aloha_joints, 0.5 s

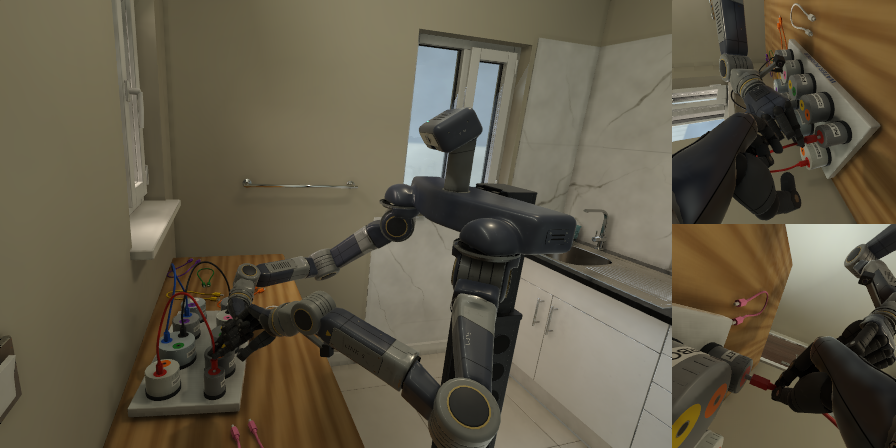R joints 29 54 -66 64 112 -54 -148, 621 4 962, 73 55 -40, -60 80 -1, 0, tips 16 42 126, 17 54 126, 7 45 63, -10 43 56, -22 42 51. L joints 49 64 -82 100 68 -43 -65, 571 76 1013, 76 -5 -64, 7 100 0, 15, tips 17 -26 106, 17 -68 107, 6 -43 74, -10 -41 66, -22 -39 59. Torso joints 600. Base. Camera 574 827 1504, -26 -93 -26, -97 25 6
[0.854, 1.125, -1.423, 1.754, 1.181, -0.746, -1.138, 0.16, 0.017, -0.026, 0.106, 0.017, -0.068, 0.107, 0.006, -0.043, 0.074, -0.010, -0.041, 0.066, -0.022, -0.039, 0.059, 0.512, 0.941, -1.155, 1.124, 1.952, -0.934, -2.582, 0.00, 0.016, 0.042, 0.126, 0.017, 0.054, 0.126, 0.007, 0.045, 0.063, -0.010, 0.043, 0.056, -0.022, 0.042, 0.051, 0.600, 0.000, 0.000, 0.000]

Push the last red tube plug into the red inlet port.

[0.852, 1.125, -1.423, 1.750, 1.183, -0.746, -1.140, 0.16, 0.017, -0.026, 0.106, 0.017, -0.069, 0.107, 0.006, -0.043, 0.074, -0.010, -0.041, 0.066, -0.021, -0.040, 0.060, 0.507, 0.929, -1.152, 1.110, 1.951, -0.937, -2.599, 0.00, 0.017, 0.063, 0.117, 0.020, 0.031, 0.117, 0.007, 0.045, 0.063, -0.010, 0.043, 0.055, -0.021, 0.041, 0.052, 0.600, 0.000, 0.000, 0.000]
